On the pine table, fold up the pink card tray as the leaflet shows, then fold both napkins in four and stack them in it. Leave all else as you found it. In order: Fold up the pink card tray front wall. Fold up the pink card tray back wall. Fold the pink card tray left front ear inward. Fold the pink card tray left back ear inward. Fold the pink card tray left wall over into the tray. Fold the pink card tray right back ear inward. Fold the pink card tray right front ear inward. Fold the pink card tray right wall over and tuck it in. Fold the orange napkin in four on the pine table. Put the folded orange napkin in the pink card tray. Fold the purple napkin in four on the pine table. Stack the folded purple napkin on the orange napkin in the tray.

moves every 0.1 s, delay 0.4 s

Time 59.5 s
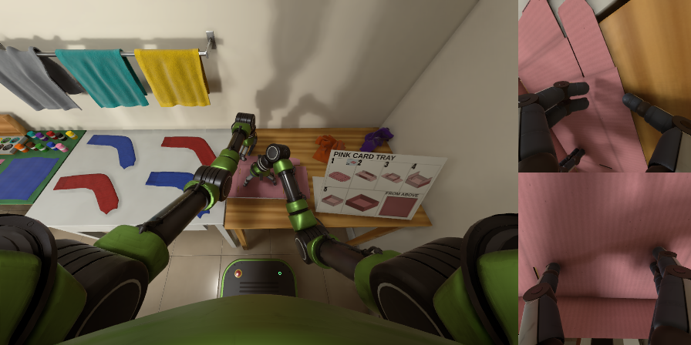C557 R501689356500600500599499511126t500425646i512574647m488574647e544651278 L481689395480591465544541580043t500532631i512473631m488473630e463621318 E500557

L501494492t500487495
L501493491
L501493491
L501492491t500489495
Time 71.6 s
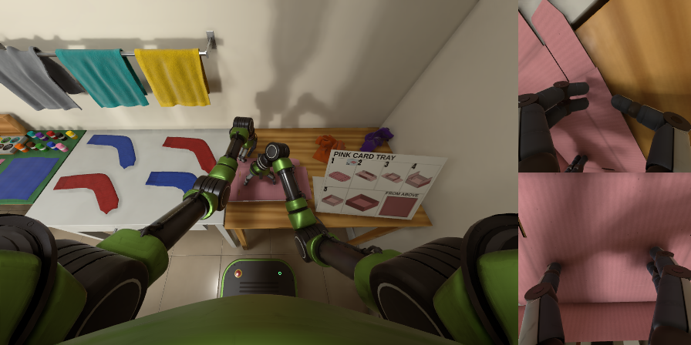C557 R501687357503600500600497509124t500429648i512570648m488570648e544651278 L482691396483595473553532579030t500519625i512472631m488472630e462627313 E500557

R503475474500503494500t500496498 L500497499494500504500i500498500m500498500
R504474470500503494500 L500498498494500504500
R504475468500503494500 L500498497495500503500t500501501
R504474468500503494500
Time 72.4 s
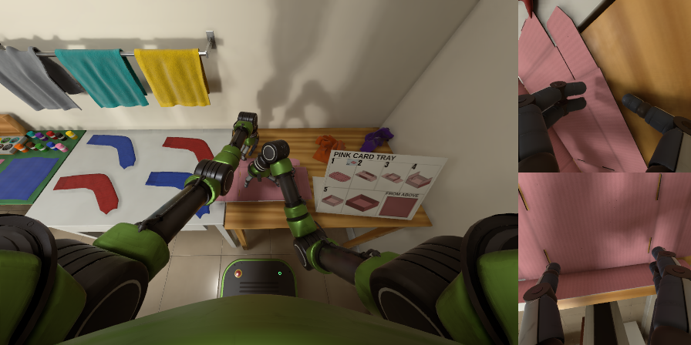C557 R503671344514599501599486502126t500425646i512574647m488574647e543652273 L482689395475589462549545574045t500531629i512469631m488469630e465616321 E500557

R504504469
R503506479 Lt500502501
R501507489
R500507496
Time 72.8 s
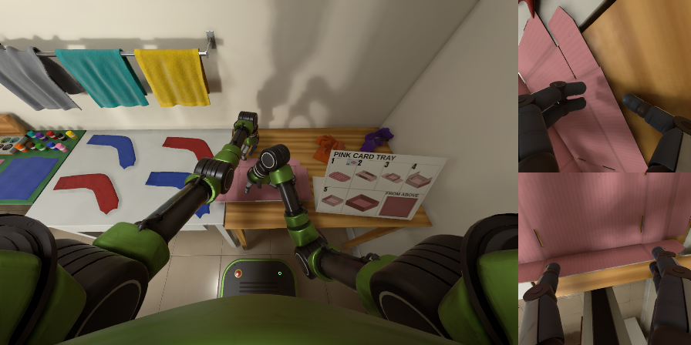C557 R505668333517598501598483500126t500425646i512574647m488574647e545654266 L483689395475589462549545574046t500532629i512469631m488469630e465615321 E500557

R500507499 L500500499
R500507500
R500506499
R500505498
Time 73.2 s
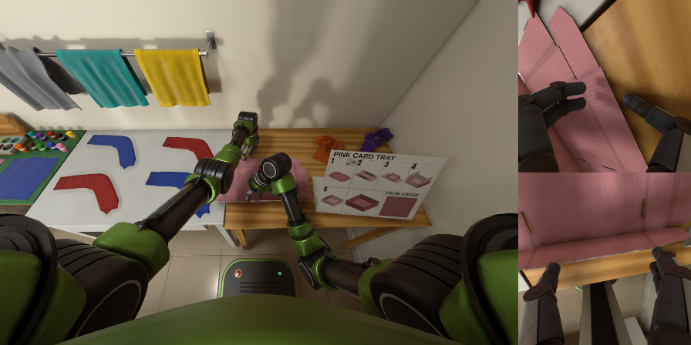C557 R505670328517598501598483500126t500425646i512574647m488574647e547656261 L482689395475589462549545574046t500532629i512469631m488469630e465615321 E500557

R500503496
R500503496
R500502495
R500502495
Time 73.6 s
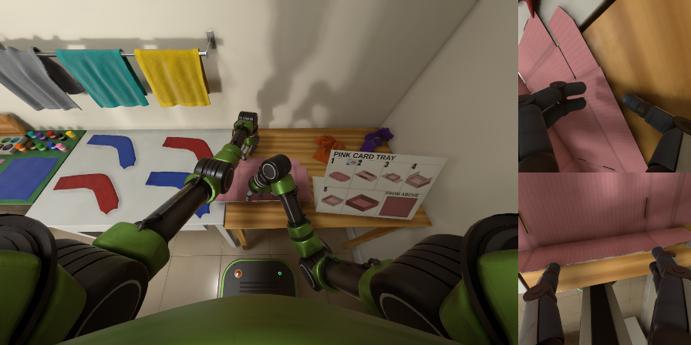C557 R505672328517598500598483500126t500425646i512574647m488574647e547656261 L483689396475589462549545574046t500532629i512469631m488469630e465615321 E500557

R500502495 Lt500503501
R500503495
hold
hold
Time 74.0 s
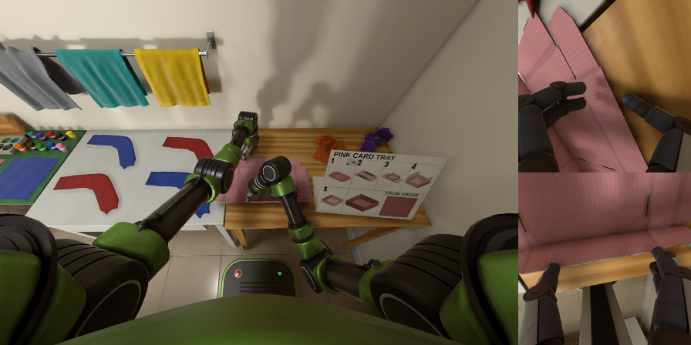C557 R505673327517599501599483500126t500425646i512574647m488574647e548656259 L483689396475589462549545574046t500532629i512469631m488469630e465615322 E500557

hold
R500500499
hold
Lt500504501
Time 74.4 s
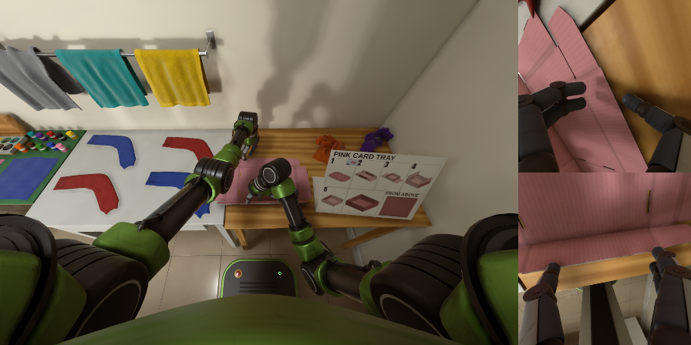C557 R505674326517599501599483500126t500425646i512574647m488574647e548656258 L483689396475589462549545574046t500532629i512469631m488469630e465615322 E500557

hold
R500501499
R500502498t500501500
R500502497
R500503497
R500503497
R500503497
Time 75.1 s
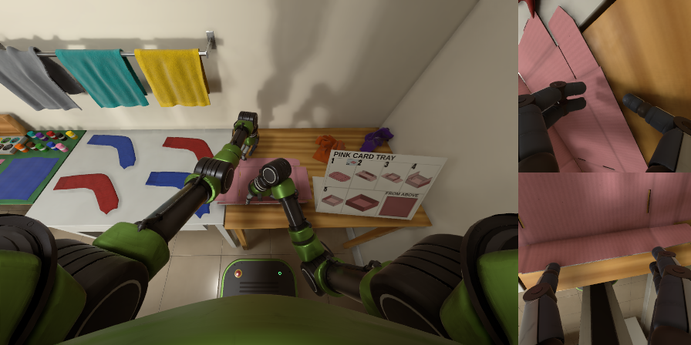C557 R505674326517599501599483500126t500425645i512574647m488574647e548656258 L483689396475589462549545574046t500532629i512469631m488469630e465615322 E500557

R500503497
hold
R500502498
hold
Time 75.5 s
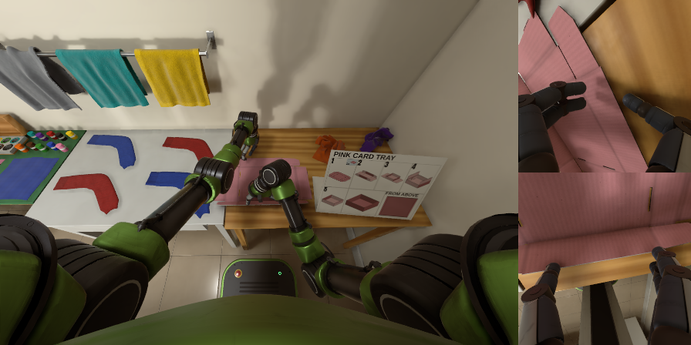C557 R505675325517599500599483501126t500425645i512574647m488574647e549656257 L483689396475589462549545574046t500532629i512469631m488469630e465615322 E500557

hold
hold
R500501499
R500503498
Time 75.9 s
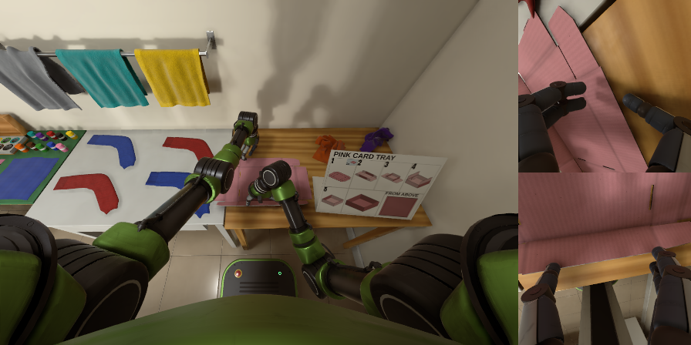C557 R505675325517599500599483501126t500425645i512574647m488574647e549656257 L483689396475589462549545574046t500532629i512469631m488469630e465615322 E500557

R500504497t500500501
R500504496
R500504496
R500503496
R500503496
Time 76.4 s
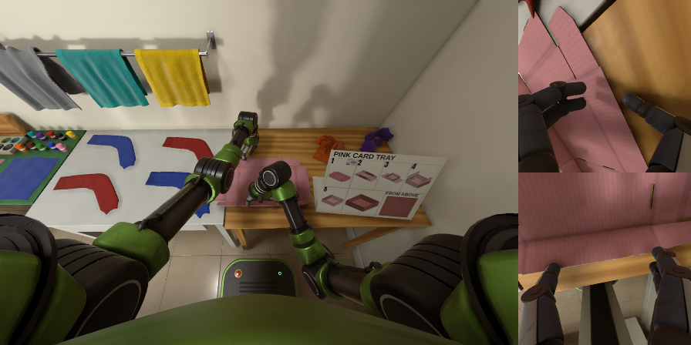C557 R505676325517599500599483501126t500425645i512574647m488574647e549657256 L483689396475589462549545574046t500532629i512469631m488469630e465615322 E500557

R500503497t500501500
R500504496
R500504497 Lt500503501
R500503497t500501500
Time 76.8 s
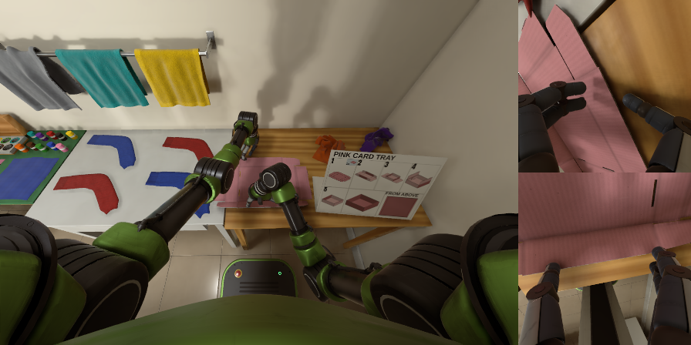C557 R505677324517599500599483500126t500425646i512574647m488574647e550657255 L483689396475589462549545574046t500532629i512469631m488469630e465615322 E500557

hold
Rt500501500
hold
Rt500501500
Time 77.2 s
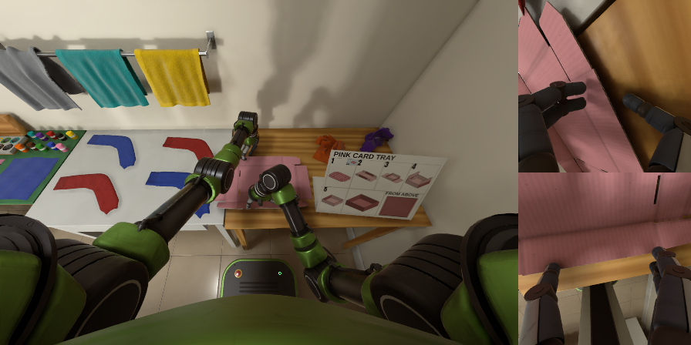C557 R505678323517599500599483500126t500425646i512574647m488574647e551657254 L483689396475589462549545574046t500532629i512469631m488469630e465615322 E500557

hold
L499500496
L498500493
L497500489
L496500487
L495501486
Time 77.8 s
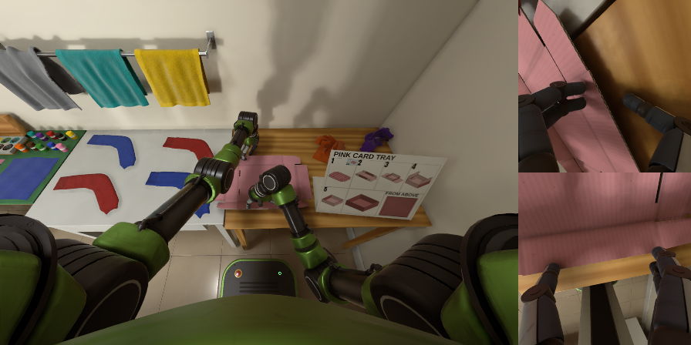C557 R505678322517599501599483500126t500425645i512574647m488574647e551657253 L483689396475589462549545574046t500532629i512469631m488469630e465615322 E500557

L495501486t500501501
Rt500501501 L495501486
L495501485t500500501
R500498501 L496501487
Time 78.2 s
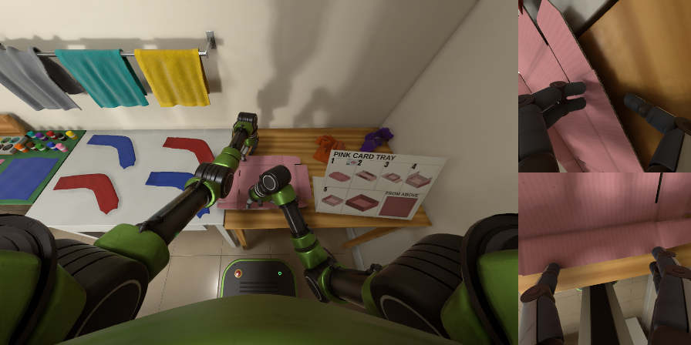C557 R505678322517599500599483500126t500425645i512574647m488574647e551657253 L482689393475589462550545574048t500534630i512469631m488469630e464621317 E500557

R500494503
R500490506
R500487507
R500485509 Lt500500501
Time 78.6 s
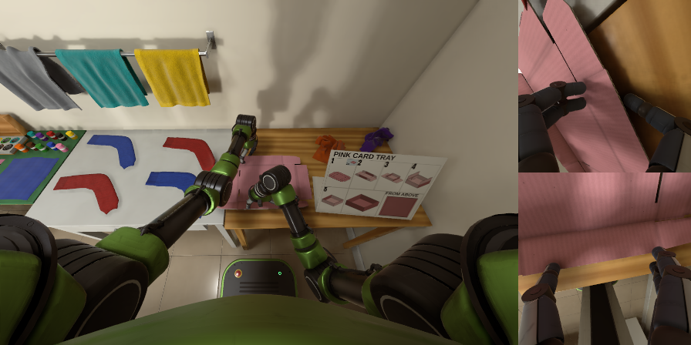C557 R505678322517599500599483500126t500425645i512574647m488574647e550657253 L481689389476589463550545574047t500533630i512469631m488469630e463626313 E500557

R501482510 Lt500500501
R502480512t500499500 Lt500501500
R504479513 Lt500501500
R504483519500500501500 L499500498
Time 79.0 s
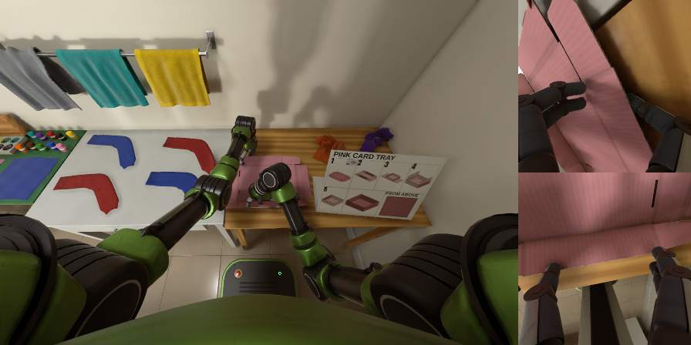C557 R505676324517599500599483500126t500425646i512574647m488574647e549657255 L480689388475589462550545574047t500533630i512469631m488469630e462627313 E500557

R505492529500500503500 L499500498
R505501538500500506500
R506506544500500507500
R505511541500500507500
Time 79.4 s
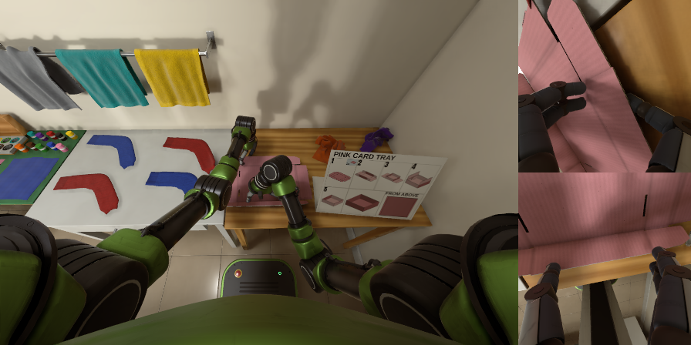C557 R506669328517599500599483500126t500425646i512574647m488574647e547655262 L480689388475589462550545574046t500532630i512469631m488469630e462627313 E500557

R504518534500500506500
R502524527500500505500 Lt500500501
R501528522501500504500 Lt500500501
R500529521501500504500 Lt500501500
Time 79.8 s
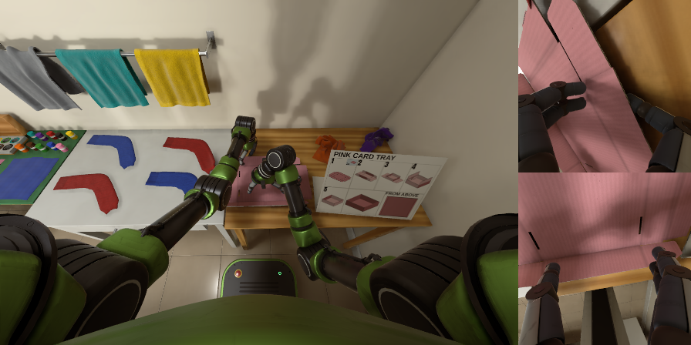C557 R507669338512599500599488501126t500424646i512574647m488574647e546654268 L480689388475589462550545574047t500532630i512469631m488469630e462627312 E500557

R500530520501500504500 Lt500501500
R500527517
R500522511
R500517505
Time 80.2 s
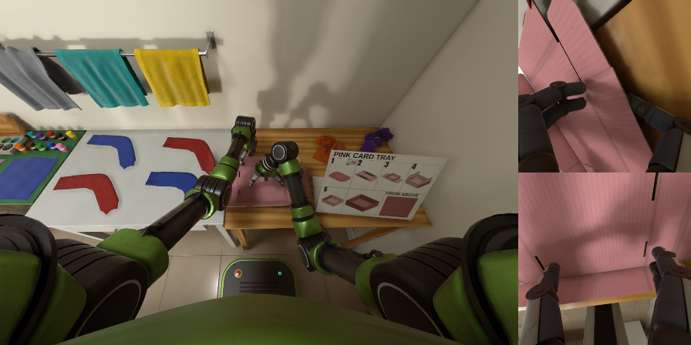C557 R508677349506600500600494501126t500424646i512574647m488574647e546653273 L480689388475589462550545574046t500532630i512469631m488469630e462627312 E500557

R500515501
R500514500
R500515500500500500500t500501500
R500514499
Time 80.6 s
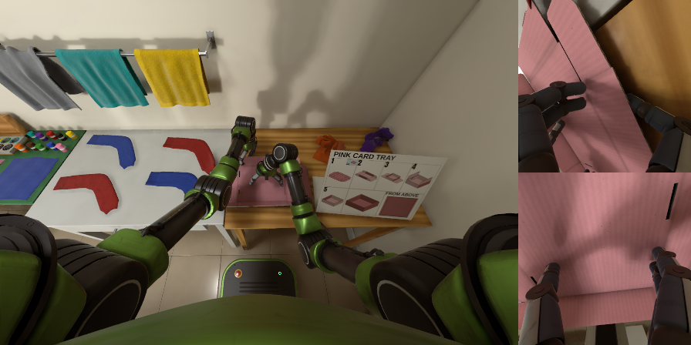C557 R508685355503600500600497501126t500424646i512574647m488574647e547652274 L480689388475589462549545574046t500532629i512469631m488469630e462627312 E500557

R500512499t500502500
hold
hold
Rt500503501 Lt500499500
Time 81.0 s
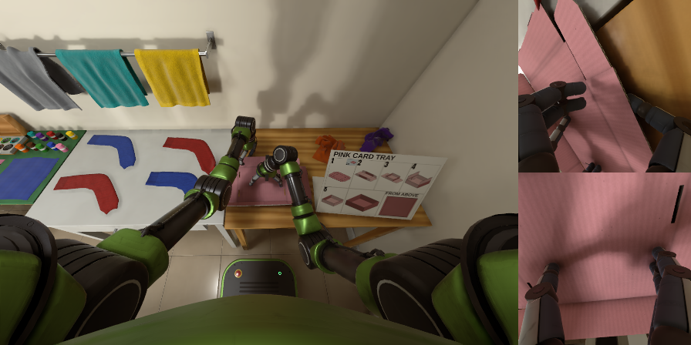C557 R508689356501600501600499501126t500423645i512574647m488574647e547653274 L480689388475589462549545574047t500533629i512469631m488469630e462627313 E500557

hold
L500500498
Ri500498500 L499498495
Rt500503502 L497495491
Ri500498501m500498501 L495492490
Rt500504502 L492490490501500499500t500497500
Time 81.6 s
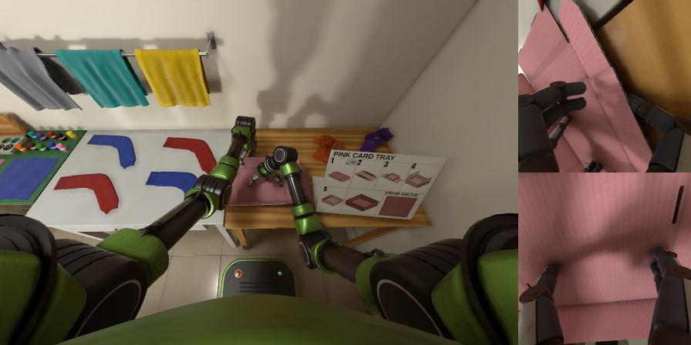C557 R508689356501600501600499501126t500424644i512575646m488575646e547653275 L480689388475589462549545574047t500533629i512469631m488469630e462627313 E500557

Rt500504502i500497501 L491488492502501499500
Ri500497501 L490488492502501499500t500494499
Rm500498500 L490488492503500499500
Rt500505502 L490489492t500496500i500501500
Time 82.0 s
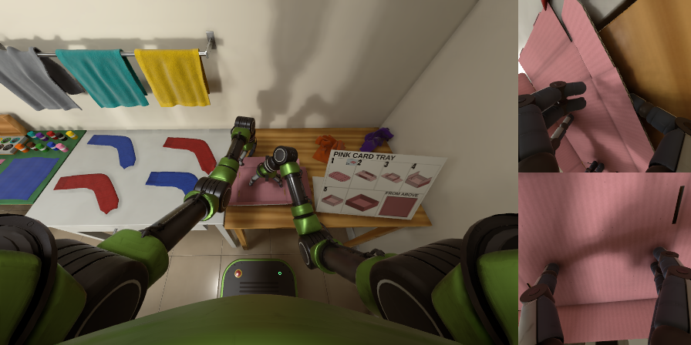C557 R508689356501600500600499501126t500424645i512575646m488575646e547653274 L479688386475589462549545574050t500536630i512469631m488469630e461630310 E500557

Rm500498500 L491490492503500498500t500494499i500502500m500502500
Rt500506503m500498501 L493490491t500491498i500505499m500504499
L495491491502500498500t500485495i500507498m500508498
Rt500507503 L498492491502500498500t500484494i500507497
